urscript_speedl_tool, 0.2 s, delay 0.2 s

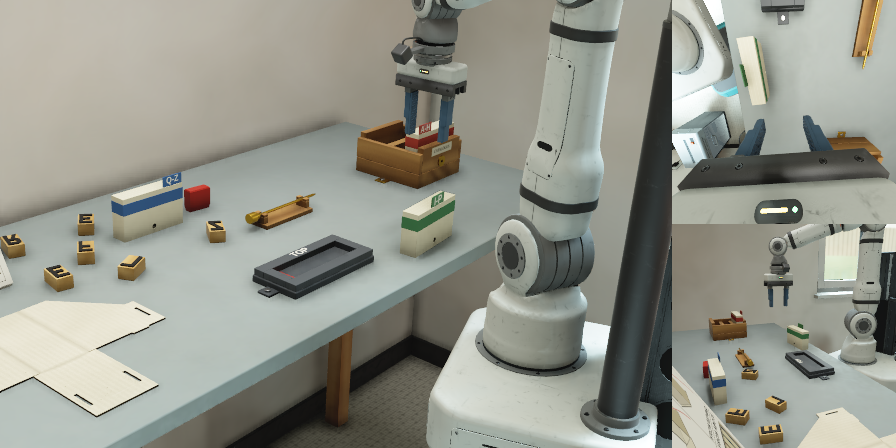R 175 470 1566, 0 100 0, -81 0 59, 54. Camera 643, 2 38 92, 100 -4 0

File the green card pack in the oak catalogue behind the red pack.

speedl(in_tool([0.163, -0.097, 0.082, 0.00, 0.00, -0.04]), a=5)
rq_move(130)
